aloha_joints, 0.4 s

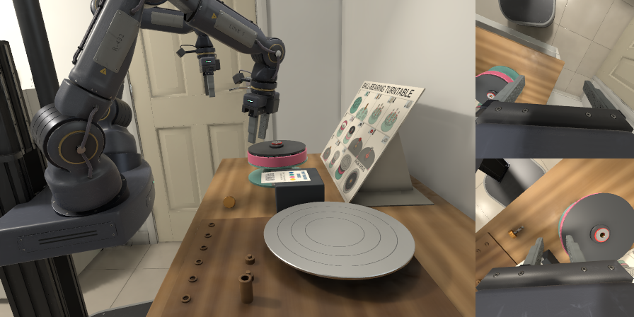R joints -30 41 -18 83 4 68 62, 485 -54 155, -14 16 -98, 74 67 0, 42. L joints -16 7 -12 98 -19 78 8, 402 263 267, 0 0 -100, 0 100 0, 110. Torso joints 466. Base. Camera 282 -843 329, 17 95 -28, 98 -20 -8
[-0.283, 0.117, -0.218, 1.704, -0.332, 1.359, 0.142, 1.00, -0.520, 0.719, -0.314, 1.445, 0.072, 1.191, 1.084, 0.38, 0.466, 0.000, 0.000, 0.000]

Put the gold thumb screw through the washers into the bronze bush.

[-0.283, 0.117, -0.218, 1.704, -0.332, 1.359, 0.143, 1.00, -0.457, 0.598, -0.348, 1.642, 0.194, 1.091, 1.190, 0.38, 0.466, 0.000, 0.000, 0.000]
